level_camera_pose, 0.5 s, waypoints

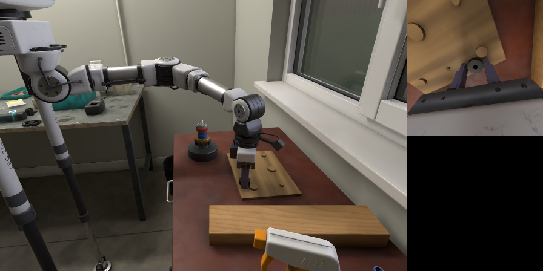R 110 427 581, 0 100 -1, -18 -1 -98, 37. Base. Camera 450, -1 43 90, 100 3 0
R527607395500600499482499402037 B500500500

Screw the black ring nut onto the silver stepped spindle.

R527602395500600499483499401000
